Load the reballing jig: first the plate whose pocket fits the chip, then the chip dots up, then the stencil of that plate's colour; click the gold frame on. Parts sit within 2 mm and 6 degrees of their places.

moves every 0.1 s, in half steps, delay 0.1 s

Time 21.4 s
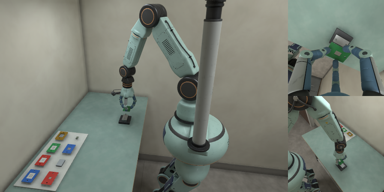C527 R483652505500600500509500600040t500475645i527513646m474513646e513512481

hold
hold
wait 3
R496512502
R492522504
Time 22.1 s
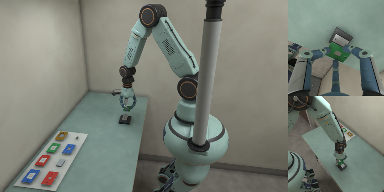C527 R483652505500600500509500600040t500475645i527513646m474513646e513512481

R488528507502500498500
R486530507
R488532507
R492532504502498498500
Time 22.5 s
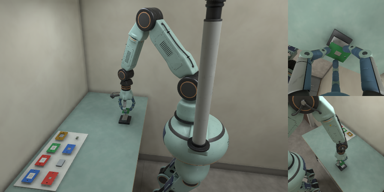C527 R481658506501600501509499600040t500475645i527513646m474513646e509517484

R494526504
R496522502
R498518502
R500512500
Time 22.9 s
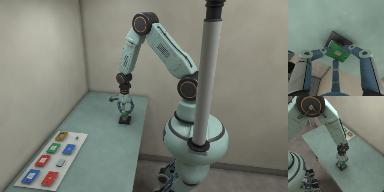C527 R479664507502600502508498600040t500475645i527513646m474513646e505522486

R500510500
R500510500
R500510500
R500510500
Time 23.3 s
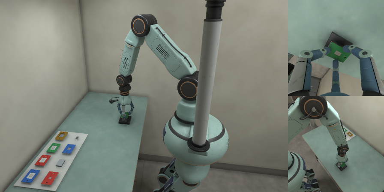C527 R479666507502600502508498600040t500475645i527513646m474513646e503524487

R500510500
R500510500
R502510500
R502510500
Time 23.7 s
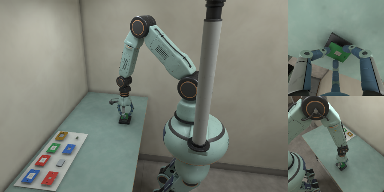C527 R479669507502600502508498600040t500475645i527513646m474513646e502526487

R500508500
hold
R500504502
R500502502
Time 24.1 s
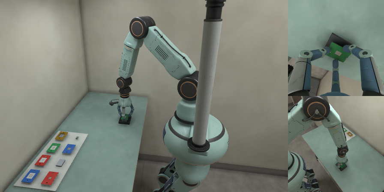C527 R479670507502600501508498600041t500474645i527513646m475513646e502527488

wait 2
Rt500501500i494499498m506498498
R500500502t500495500i499502499m500502499
R500498502t500489501i505506500m493506500
R500494500t500487501i507507500m491507500
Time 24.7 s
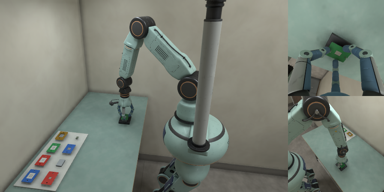C527 R479670507502600501508498600041t500473646i527513646m475513646e502527488

R500486500i508506501m491506501
R500482500
R500486500i502501500
R500492500
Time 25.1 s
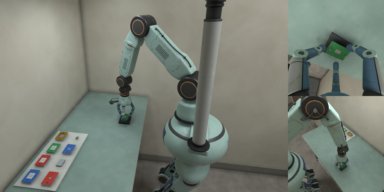C527 R479667507502600502508498600063t500460647i534520647m466519647e503525487

hold
hold
hold
R500492500t500512500i490494500m511494500
R498486498
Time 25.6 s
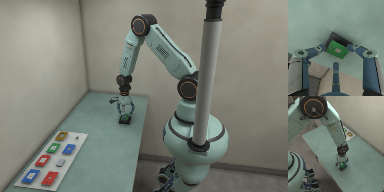C527 R479666507502600502508498600064t500460647i534520646m465520647e504524487

R488482491500496500500t500512500i490494500m511494500
R475482479500494500500t500502500i499499500m503498499
R454486464498492500500t500505498i494497498m507496497
R437494451498488500500t500501500i499500500m501499500
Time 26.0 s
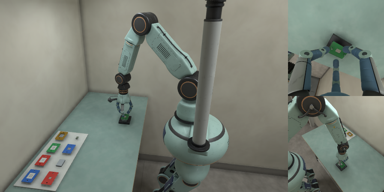C527 R477663505502600502506498600040t500473647i525514646m476514647e504522484

R425500440500486500500t500504499i495497499m505497499
R421502434500484500500t500504499i495497499m505497499
R418502432498484500500t500500501i500499500m501500500
R419500434498484502500t500503500i497498499m503498499
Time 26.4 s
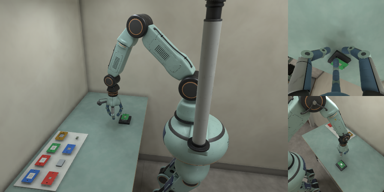C527 R461662493502600502495498600032t500476646i521512645m480511645e498524475

R417500434498484502500t500499501i501500501m499500501
R417502434498484502500t500503499i496498499m504497499
R419504434498484502500t500499501i501501502m498502502
R416506432498484502500i501501501m498502501
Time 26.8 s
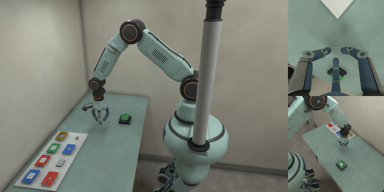C527 R445662480502600501485499599029t500477646i520511645m481510645e490530466

R419510434498484502500
R421514436498484502500
R435516447498484502500
R450514459500484502500
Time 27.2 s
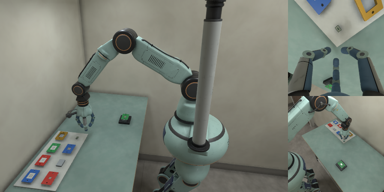C527 R426664466501600501473500596032t500476647i520512646m480512646e483540458

R467510474500486502500
R481506485498488502500
R492502492498490500500
R496500496500492500500
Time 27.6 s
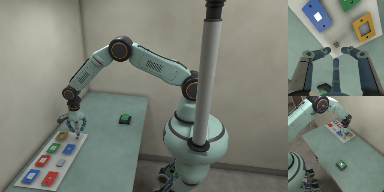C527 R416666458500600500461500592032t500476647i521512646m480512646e479546455

R498502498
hold
hold
hold
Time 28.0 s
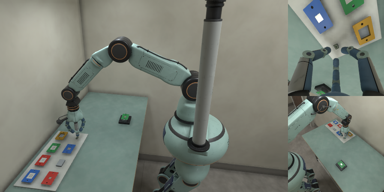C527 R415667457500600500458500591032t500476647i521512646m480512646e479547454

hold
R500514498
R500530498
R500536498
R500534500
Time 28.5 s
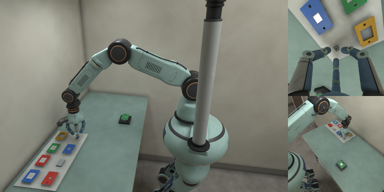C527 R415670457500600500458500591032t500476647i521512646m480512646e478549454

R500526500
R500518500
R500508500
R500504500
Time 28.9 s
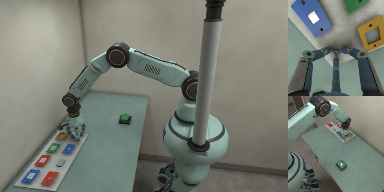C527 R415676457500600500458500591032t500476647i521512646m480512646e477553454

hold
hold
R500490500t500506500i496498500m504497500
R500482500
R500486500t500506500i496498500
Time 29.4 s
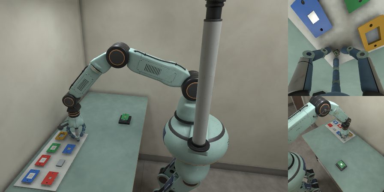C527 R415676457500600500458500591032t500476647i521512646m480512646e477553454

Rt500505500i496497500m504498500
R500502500i496497500m504498500
R500504500i496497500m504498500
Rt500504498i496498498m504497498
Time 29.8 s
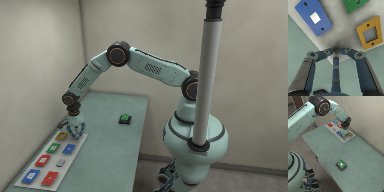C527 R415674457500600500458500591018t500484647i515509647m485509647e477552454

Rt500501500i498499500m501499500
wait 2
Rt500505500i496498500m504498500
hold
Rt500506500i496498500m504498500
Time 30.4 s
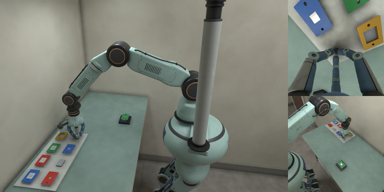C527 R415674457500600500458500591012t500487647i512507647m487507647e477552454

Rt500505500i496498500m504498500
Ri496498500m504498500
Rt500502498i498499498m503498498
Rt500502498
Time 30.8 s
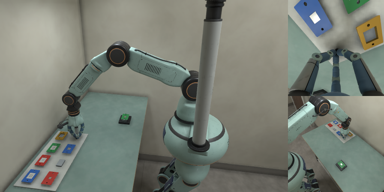C527 R415674457500600500458500591004t500492648i509505647m490506648e477552454

hold
hold
hold
R500498500
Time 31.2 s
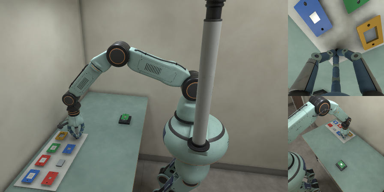C527 R415674457500600500458500591005t500491647i509506646m490506647e477552454

R500494500
R500490500
R500484500
R502472500
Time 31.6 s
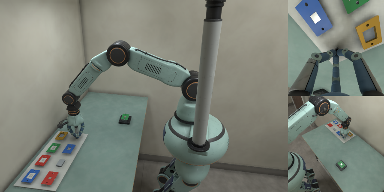C527 R415673457500600500458500591005t500491647i509506646m490506647e477551454

R504458502
R515448511
R532446528
R550456543
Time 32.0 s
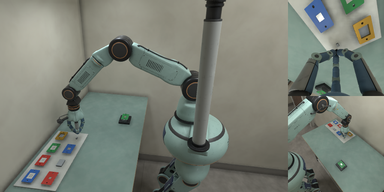C527 R416666457500600500458500591005t500491647i509506646m490506647e480544455

R567476557
R575492562
R578498566
R578500566
